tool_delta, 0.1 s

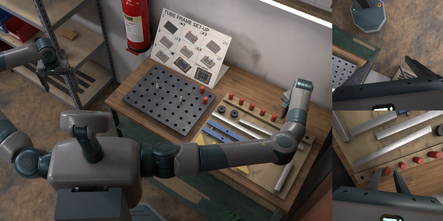R 552 1432 911, 0 100 0, -45 0 89, 44. L -512 1272 1006, 0 100 0, -100 0 -2, 128. Base. Camera 1510, -2 82 56, 100 2 0

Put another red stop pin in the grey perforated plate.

R500500519 L500500500500500500500 B500500500
